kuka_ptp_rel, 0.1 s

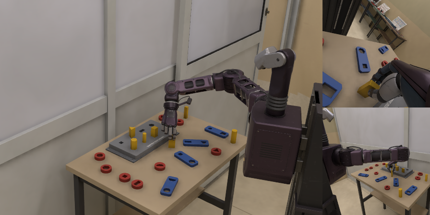R joints 85 67 -99 82 128 -76 -94, 440 -304 56, -1 0 -100, -17 98 0, 9, tips 12 27 105, 20 48 106, 5 49 106, -9 34 55, -18 33 50. Torso joints 601. Base. Camera 111 1399 1051, 20 -87 -44, -97 -24 5

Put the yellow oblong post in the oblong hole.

PTP_REL {A1 1.31, A2 0.59, A3 0.78, A4 0.41, A5 -0.03, A6 -0.88, A7 2.29}
GRIP(0.0)
SET_thumb({thumb_x 0.0, thumb_y 1.2, thumb_z -0.3})
SET_middle({middle_x 0.5, middle_y -1.3, middle_z 0.6})
SET_ring({ring_x 0.0, ring_y 0.0, ring_z -1.4})
